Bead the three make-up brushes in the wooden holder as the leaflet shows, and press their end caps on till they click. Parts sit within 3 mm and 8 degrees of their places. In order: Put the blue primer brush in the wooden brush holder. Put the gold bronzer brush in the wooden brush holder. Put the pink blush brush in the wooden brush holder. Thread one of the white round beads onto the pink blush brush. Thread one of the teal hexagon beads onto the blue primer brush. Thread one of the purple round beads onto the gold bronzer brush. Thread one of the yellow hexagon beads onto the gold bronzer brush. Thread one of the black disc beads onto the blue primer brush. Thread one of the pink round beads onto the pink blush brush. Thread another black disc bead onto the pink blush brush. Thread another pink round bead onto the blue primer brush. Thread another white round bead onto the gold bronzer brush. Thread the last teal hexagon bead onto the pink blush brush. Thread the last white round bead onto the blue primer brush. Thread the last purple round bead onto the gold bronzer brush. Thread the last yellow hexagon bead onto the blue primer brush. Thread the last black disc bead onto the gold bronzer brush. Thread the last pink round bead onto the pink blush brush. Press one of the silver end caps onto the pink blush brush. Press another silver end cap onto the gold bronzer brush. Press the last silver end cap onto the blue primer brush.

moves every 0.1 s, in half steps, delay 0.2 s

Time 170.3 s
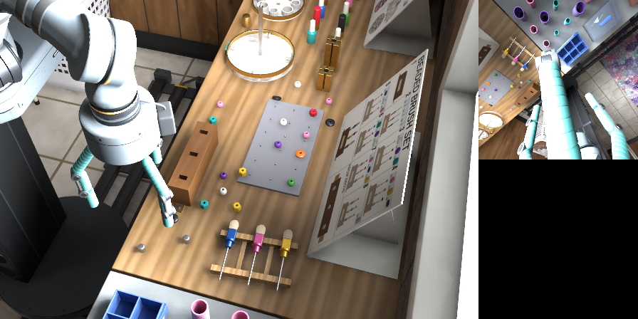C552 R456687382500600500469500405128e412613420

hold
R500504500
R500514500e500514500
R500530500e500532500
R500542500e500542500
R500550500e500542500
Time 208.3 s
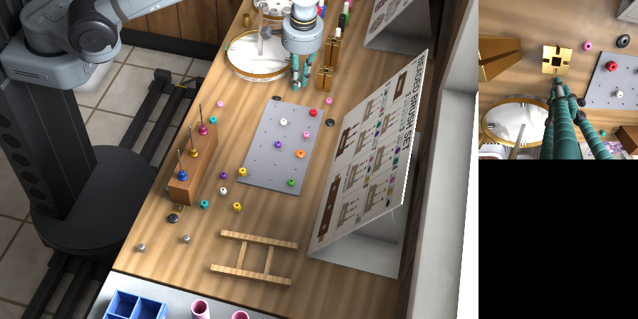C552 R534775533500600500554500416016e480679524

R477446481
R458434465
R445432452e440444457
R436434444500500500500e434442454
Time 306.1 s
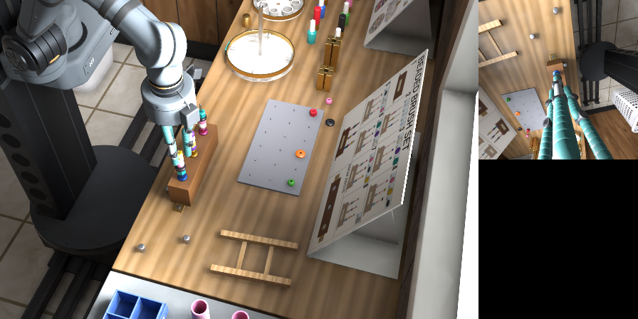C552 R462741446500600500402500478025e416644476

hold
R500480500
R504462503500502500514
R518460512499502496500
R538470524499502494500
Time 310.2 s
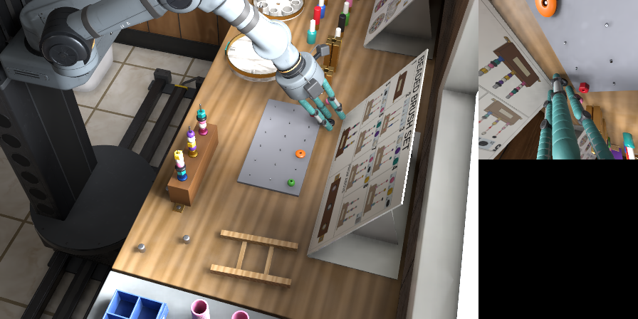C552 R553773499553585498415553504028e467674501

hold
R500498500
R498484498
R493466496
R474448488
R451438480
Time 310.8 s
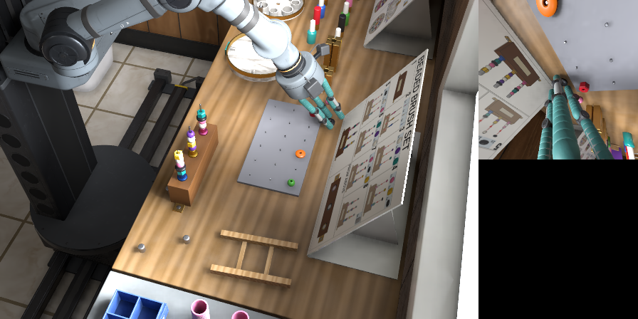C552 R552771498553585498415553504028e466672501

R430436471
R419440467
R416444464
R414448464
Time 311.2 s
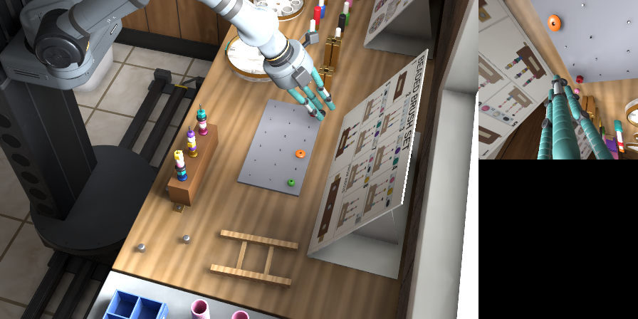C552 R541758493553585498416553504028e451659497

R412452463
R412454463
R410454463
R410456463
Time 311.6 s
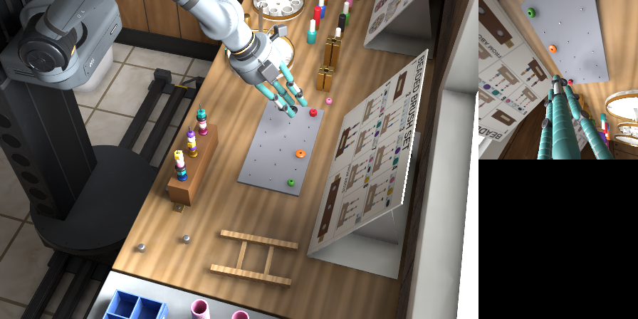C552 R519745484554584497416554503028e432649492

R410458463
R408462462
R406464460
R406464460
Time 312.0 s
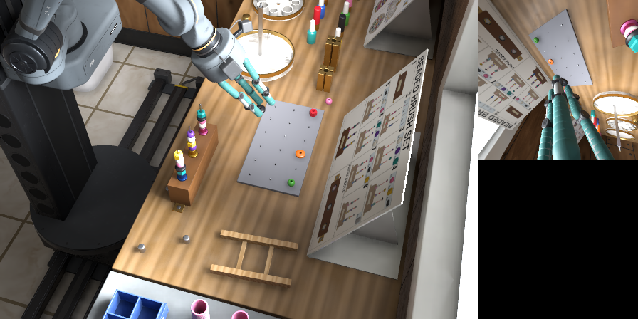C552 R502737477554584497416554503028e412642489

R404468460
R406474460
R414486464
R425498468
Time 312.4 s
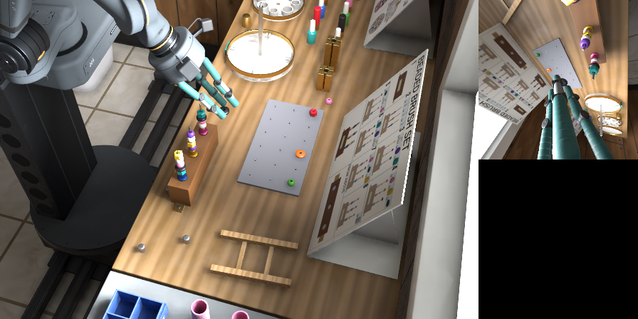C552 R482729469553585497416553503028e392637489

R451514480
R478522489
R495518497
hold
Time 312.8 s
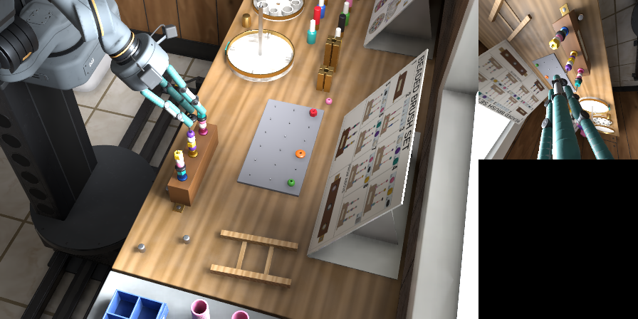C552 R468730463553585498415553504028e385637489

hold
hold
hold
R500508498
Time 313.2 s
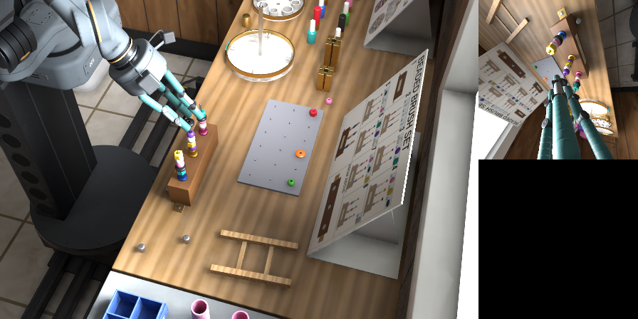C552 R468731463553585498415553504028e385637489

R500516498
R500524500
R500526500
R498520500
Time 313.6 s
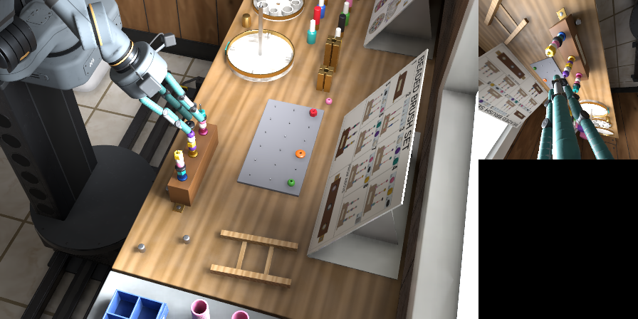C552 R468734463553585498415553504028e387638488

R498510500500500498509
R500502500
hold
hold
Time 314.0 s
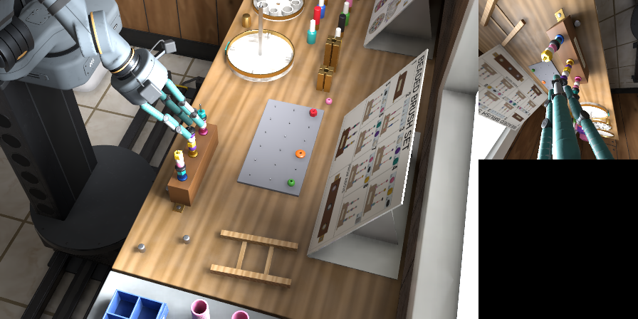C552 R468737463553585498416553504037e388639487

hold
hold
R500480500500500500489
R502460500
R505452503500500502500
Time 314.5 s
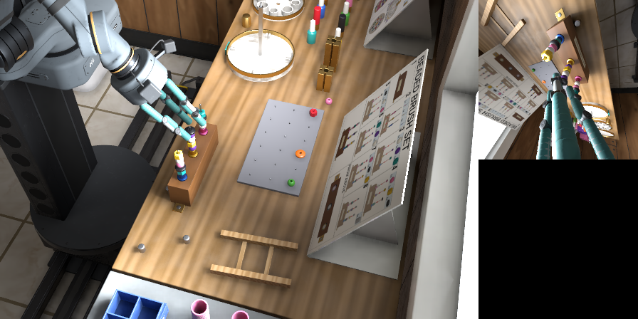C552 R468737463553585498415553504037e387638488

R514456509499500504500
R539474527500500508500
R567494543500498510500
R585514553499496514500
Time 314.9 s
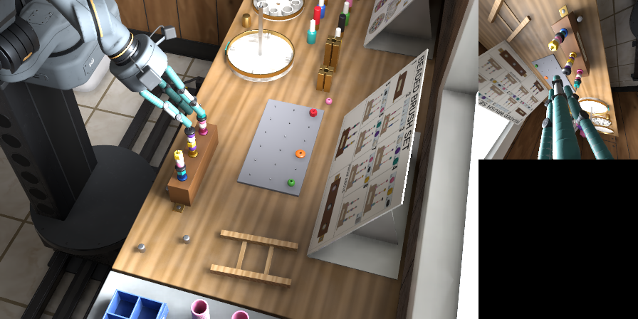C552 R472726466551586498414551503026e387636490

R590524558499496514500
R590528560497496514500
R588532559497496514500
R588536557497496514500
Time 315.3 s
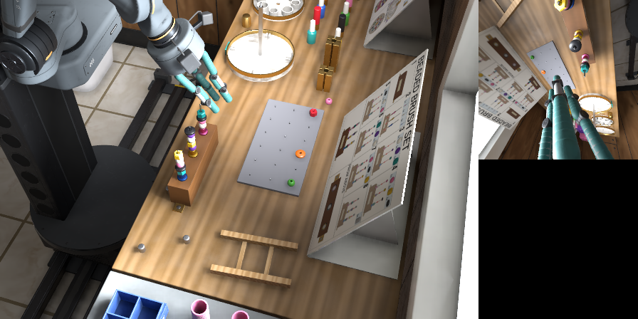C552 R491731478541591499409541500026e408639491

R588538557499496514500
R586538557499494512500
R586540557498494512500
R587542555498496512500
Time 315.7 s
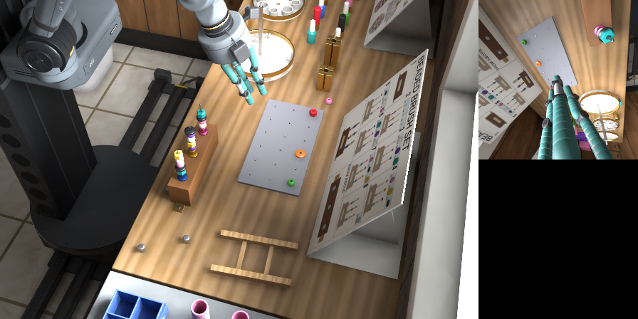C552 R510739490531595500405531497026e433645495

R587544555498496512500
R585546554498496512500
R585548554499496512500
R583550554499496512500
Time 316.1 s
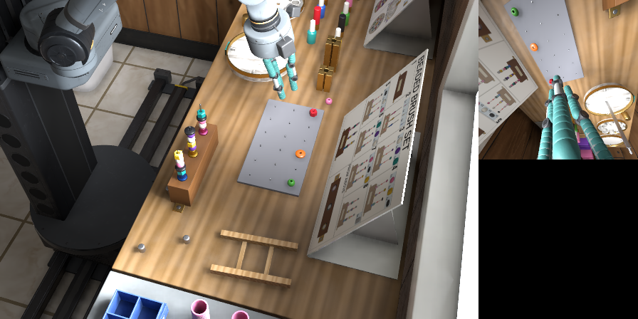C552 R526747501521598500402521494026e458657503

R581554552498494512500
R578558547498494510500
R569560541498496508500
R544552525499498504500
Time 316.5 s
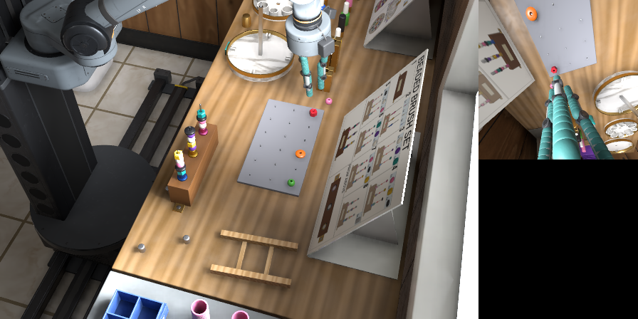C552 R544758512510599500401510490026e481676514

R522540511
R509518498498500498500
hold
R502500498
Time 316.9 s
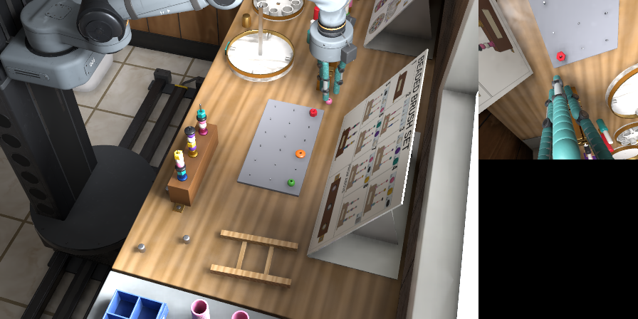C552 R552769517506600499401506489026e489688520

hold
hold
R500504500
R502510500
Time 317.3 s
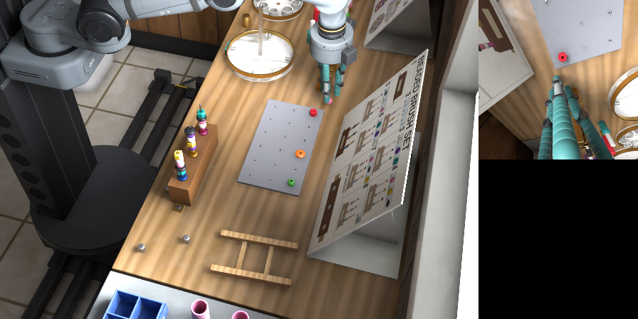C552 R552769517507600499401507489026e489687519

R502512500
R502512500
R500510500
R500510500
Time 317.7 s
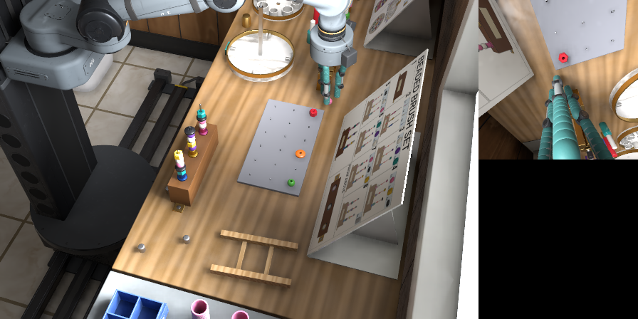C552 R552771517507600499401507489026e489689519

R500512500
R502512500
R500512500
R500510500
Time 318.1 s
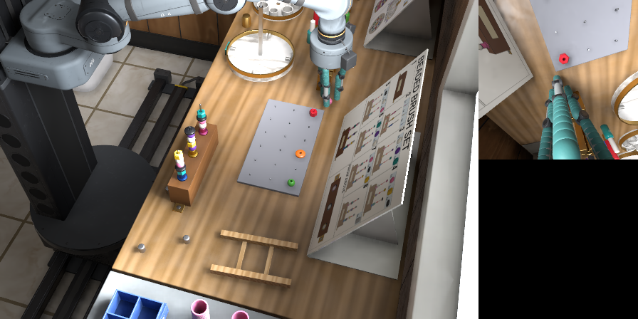C552 R552773517507600499401507489026e489690519

hold
hold
R502500500500500500488
hold
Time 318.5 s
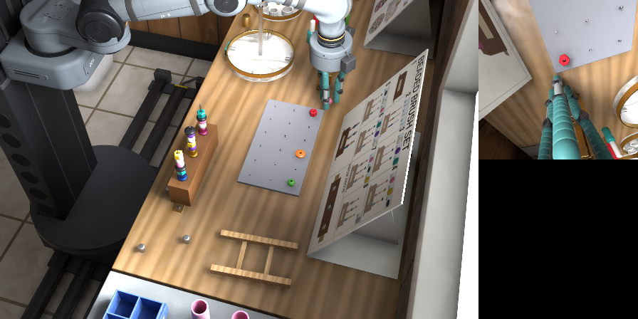C552 R552775517507600499401507489026e489691519

R500500500
hold
hold
R500488500
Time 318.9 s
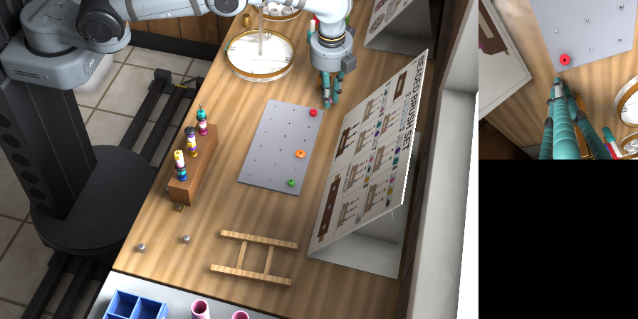C552 R553775517507600499401507489017e489691519

R498472498
R481454492e482464486
R459442481
R439436469
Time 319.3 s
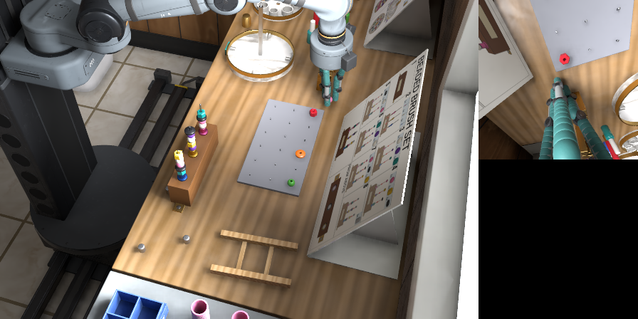C552 R552771516507600499401507489016e488687518

R425438466502500502500
R420442465
R418446462501500504500
R414448460
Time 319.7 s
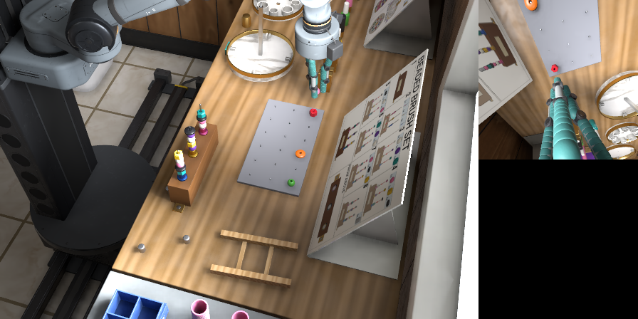C552 R537756509508600499401508489016e474669510

R414450460
R413454459
R413456459501500504500
R411458459
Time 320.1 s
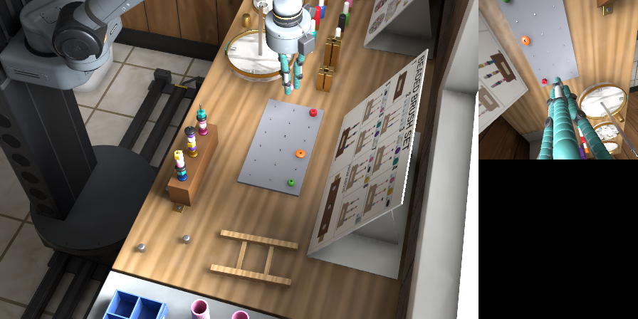C552 R521746502507600499401507489016e457655503

R411458459
R411460459501500506500
R411464459
R409468458
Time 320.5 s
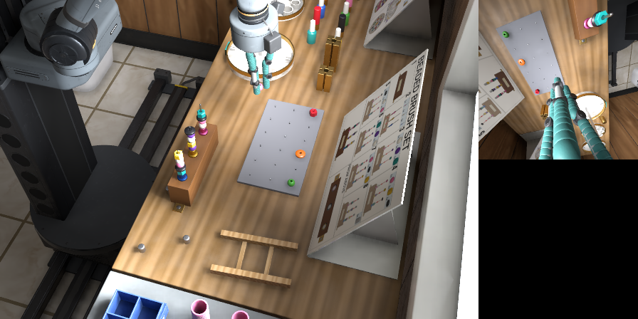C552 R502737493507600499401506489016e439645498

R407472458
R414482460
R424494464
R448508475
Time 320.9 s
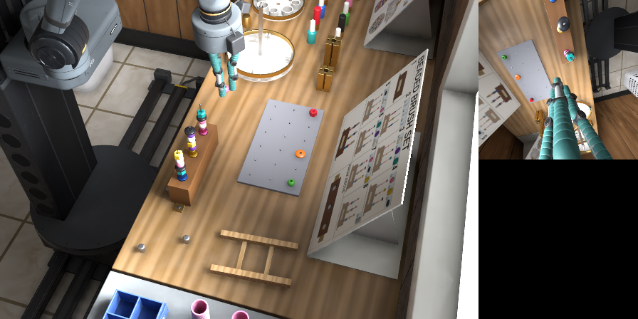C552 R480730483505600500401505488016e421639494

R474520488499502504500
R493520496
hold
hold
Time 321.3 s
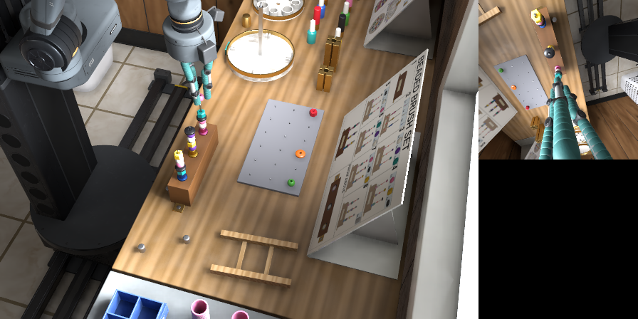C552 R473733480504600499401504489016e416638493

hold
R500506500
R500512500
R498516500
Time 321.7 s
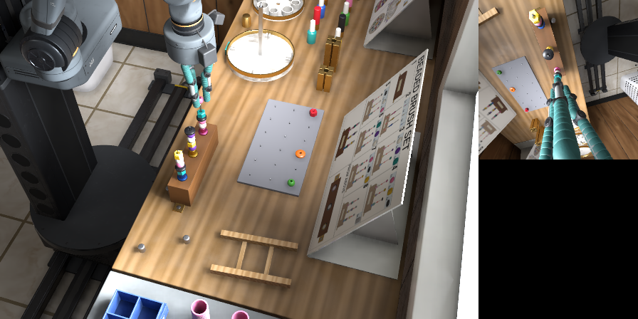C552 R473733480504600499401504489016e417638493

R500516500
R500522500
R500526500
R500520500
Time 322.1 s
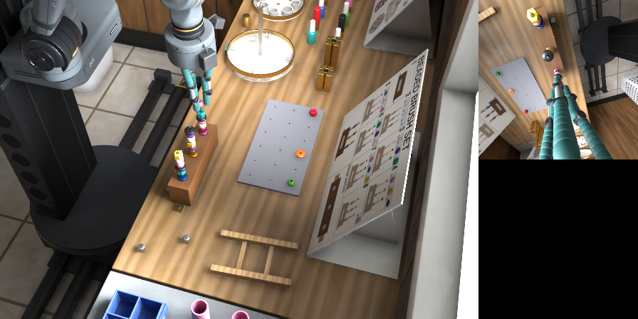C552 R473737480503600499401503489016e418639492

R500510500500500500508
hold
hold
hold
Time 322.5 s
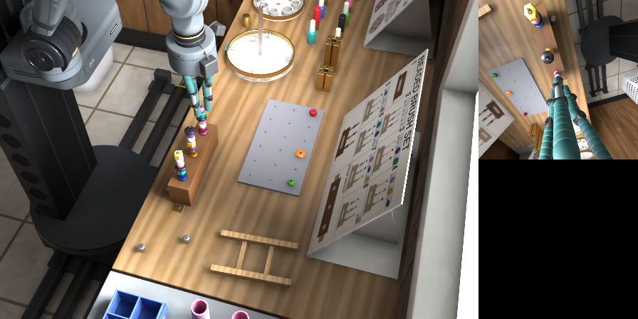C552 R473740480503600499401503489018e419639492

hold
hold
R500482500
R500460498
R499442485
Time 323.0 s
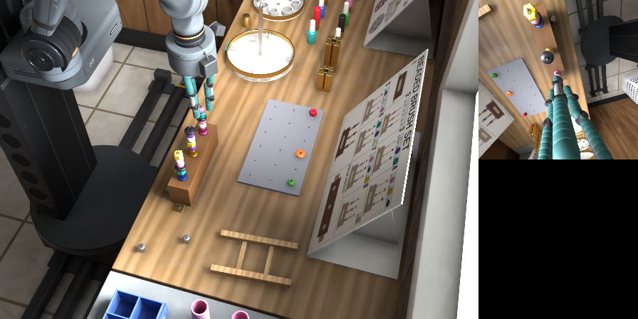C552 R473740480503600499401503489025e419639492

R495434466
R493448435
R491470408502500502500e502512462
R487498395
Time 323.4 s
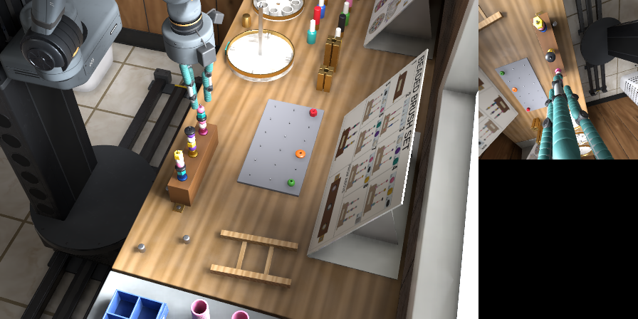C552 R472727475504600499401504489025e415638491

R486516393
R488528393500500502500
R489538396
R488548399498500502500
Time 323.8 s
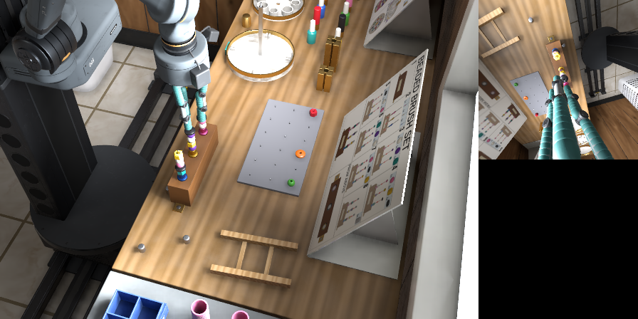C552 R469727453502600501401502489025e419642480

R488554403
R488560410
R489568416498500500500
R491578425
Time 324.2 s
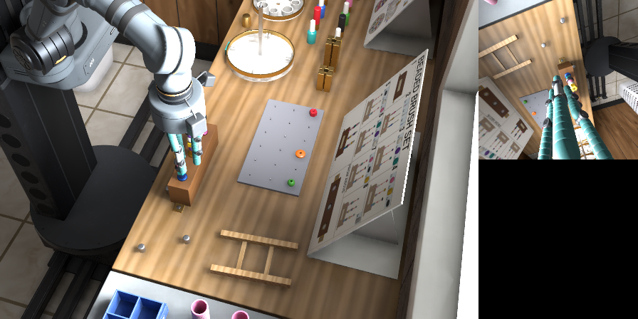C552 R466739429501600501401501489025e424650467

R493588435
R495592456498500502500e513552460
R498590479e510550471
R500572492e507532485
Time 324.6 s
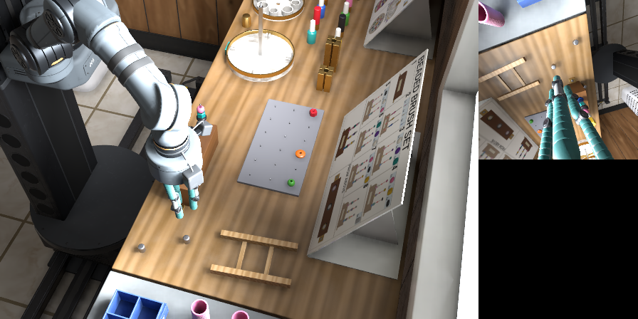C552 R464755417500600501401500489025e428662455

R500548498
R502522500
hold
hold
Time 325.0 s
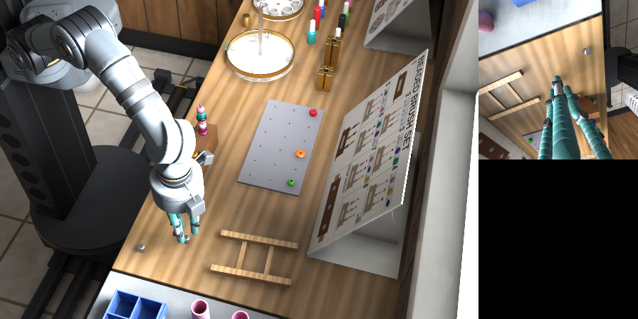C552 R465769415499600501401499489025e430667453

R500500500
R500502500
R500506500
R498510500
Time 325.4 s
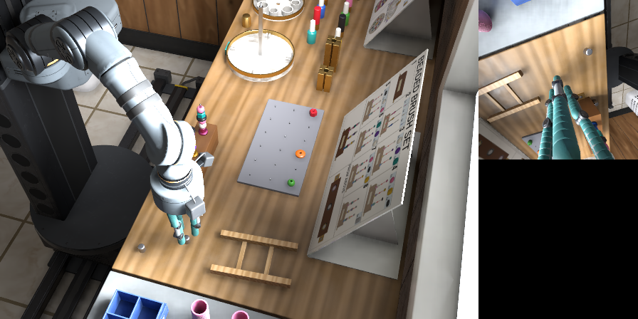C552 R465769415500600500401500489025e429667453

R498510500
R500510500
R500512500
R500512502
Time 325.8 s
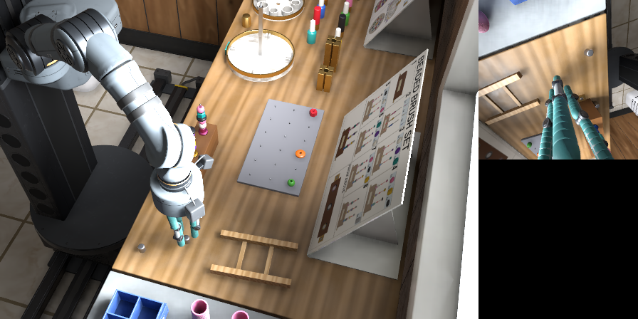C552 R464771415500600500401500489025e430668452

R500512502
R500512500
R500512500
R500510500
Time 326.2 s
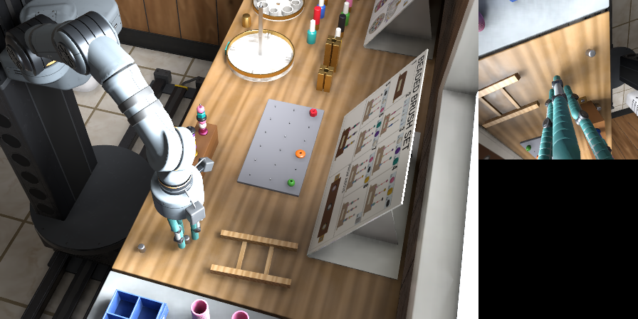C552 R464774415500600500401500489025e430669452

R500510500
hold
hold
hold
